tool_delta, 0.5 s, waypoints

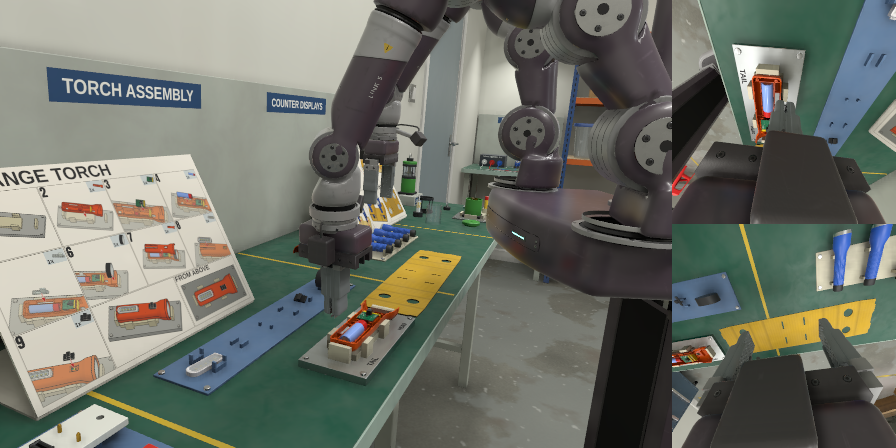R 104 170 1079, 0 100 1, 43 -1 90, 94. L 13 271 675, 6 99 9, -85 0 53, 3. Base. Camera 350, 1 22 98, 100 -5 0

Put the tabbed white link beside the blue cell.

R500500500500500500500 L493490508499499487497 B500500500
